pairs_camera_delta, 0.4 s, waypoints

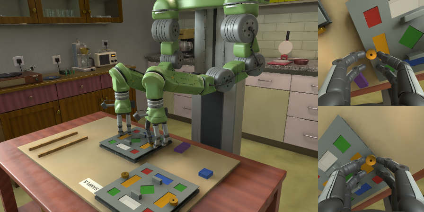R -151 109 1096, 3 95 31, -15 -30 94, 23, tips 19 -19 147, 18 20 147, -18 19 147, -18 -19 147. L -8 143 977, 3 95 30, -44 -26 86, 24, tips 19 20 146, 18 -20 146, -18 -20 147, -18 20 146. Base. Camera 480, -3 -95 -30

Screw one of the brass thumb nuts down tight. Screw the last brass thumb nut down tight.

R: position x=-3 y=+4 z=-12 rotation rx=+0.9 ry=+40.8 rz=+12.9 grip=-20 thumb thumb_x=+0 thumb_y=+15 thumb_z=-6 index index_x=+0 index_y=-19 index_z=-8 middle middle_x=+0 middle_y=-19 middle_z=-7 ring ring_x=+0 ring_y=+19 ring_z=-7 | L: position x=+1 y=+4 z=-13 rotation rx=+1.4 ry=+40.8 rz=+12.9 grip=-19 thumb thumb_x=+0 thumb_y=-8 thumb_z=-2 index index_x=+0 index_y=+12 index_z=-4 middle middle_x=+0 middle_y=+13 middle_z=-4 ring ring_x=+0 ring_y=-12 ring_z=-3 | base forward=+0 left=+0 turn_left=+0.0
